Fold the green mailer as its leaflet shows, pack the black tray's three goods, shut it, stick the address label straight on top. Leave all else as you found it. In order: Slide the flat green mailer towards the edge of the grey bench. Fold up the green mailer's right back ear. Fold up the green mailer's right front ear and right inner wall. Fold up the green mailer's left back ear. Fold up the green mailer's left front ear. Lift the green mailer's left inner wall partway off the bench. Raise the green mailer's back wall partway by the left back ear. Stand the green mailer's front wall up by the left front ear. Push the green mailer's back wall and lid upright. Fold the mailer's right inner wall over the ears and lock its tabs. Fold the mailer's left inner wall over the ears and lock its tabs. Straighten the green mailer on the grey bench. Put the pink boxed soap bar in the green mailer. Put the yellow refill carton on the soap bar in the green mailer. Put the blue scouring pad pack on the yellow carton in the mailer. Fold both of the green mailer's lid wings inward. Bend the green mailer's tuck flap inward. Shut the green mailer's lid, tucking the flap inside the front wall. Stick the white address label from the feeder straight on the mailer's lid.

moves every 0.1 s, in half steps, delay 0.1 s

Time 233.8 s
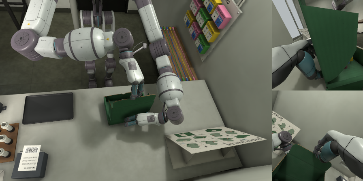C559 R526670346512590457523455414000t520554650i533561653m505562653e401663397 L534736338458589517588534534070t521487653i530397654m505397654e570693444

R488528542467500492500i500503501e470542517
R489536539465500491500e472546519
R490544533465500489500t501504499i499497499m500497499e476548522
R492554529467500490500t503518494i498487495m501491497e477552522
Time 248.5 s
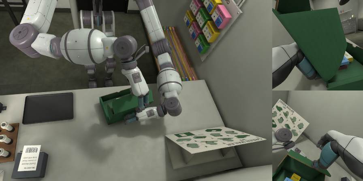C559 R529671340505599488540486410064t522516653i529600654m505600654e405652394 L533736343456589511581534547070t521487653i530397654m505397654e577703457

hold
hold
R503514493515500507500
R504526489526502511500
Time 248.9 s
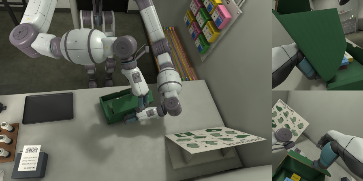C559 R529671340505599489540488409064t522516653i529600654m505600654e405652394 L532736343456589511581534547070t521487653i530397654m505397654e577703457

R506526489519502508500
R502522498
R489522528t500496500i500503500m500504500
R473524556500500500500t500495500i500504500
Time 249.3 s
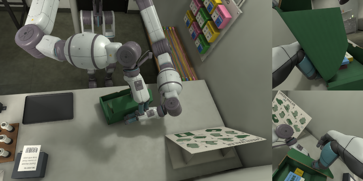C559 R529677340500600500540500408064t522516653i529601654m505600654e411652394 L533736343456589511581534547070t521487653i530397654m505397654e577703457

R467530569e453524509
R469538567t499496500e453524509
R474554564e457534512
R474568562e461544515
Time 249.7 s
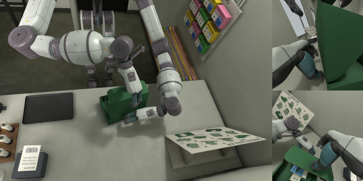C559 R523684354500600499540499408072t522512653i530604654m505604654e401657396 L532736344456589511581534547070t521487653i530397654m505397654e577703457

R477574555e464544518
R479576547498498500500t500501500i500498500m500498500
R482572541487498493500i500499500m501500500
R485564538476500489500t501509500i500495500m501497500
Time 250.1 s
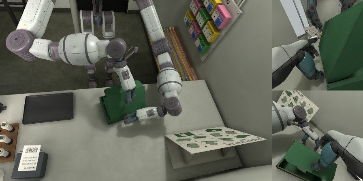C559 R518699365501600498540497409072t521511653i529603654m505603654e393667399 L532736343456589511581534547070t521487653i530397654m505397654e577703457

R489548528472500489500t501513500i500492500m500496500
R492532519472500489500t501507500i500496500m500498500e465534524
R495524513472500487500t501502500i500501500e469530523
R496524511472500487500t500504500i500497500m500496500e471532523
